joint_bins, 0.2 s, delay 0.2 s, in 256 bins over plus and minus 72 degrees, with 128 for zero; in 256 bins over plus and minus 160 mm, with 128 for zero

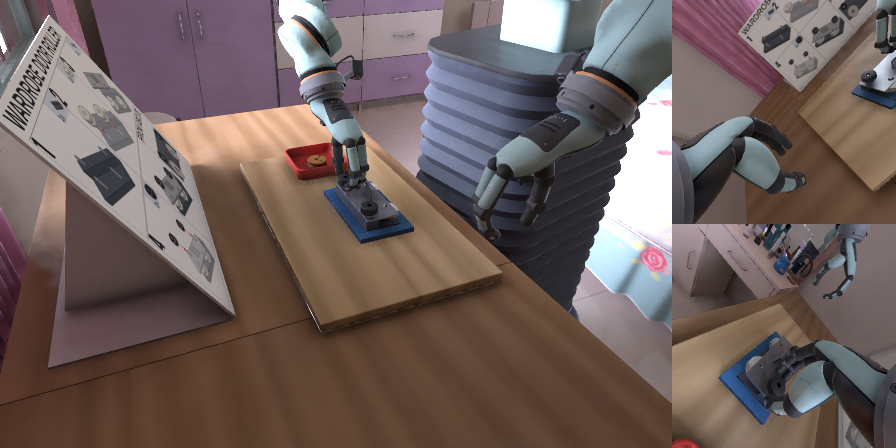R joints 81 26 -95 77 106 -33 -15, 478 56 59, 0 -1 -100, 14 99 -1, 30, tips 13 18 104, 20 60 105, 6 61 106. L joints 47 85 -63 115 61 -45 61, 473 335 129, 0 0 -100, -98 21 0, 33, tips 13 -16 105, 20 -62 105, 5 -62 105. Torso joints 254. Base. Camera 838 569 392, -46 -69 -55, -83 56 0

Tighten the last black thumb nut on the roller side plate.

128 127 129 127 130 126 126 96 128 128 128 128 128 128 128 128 128 128 128 128 128 128 128 128 106 128 128 128 128 128 128 128 128 128 128 128 128 128
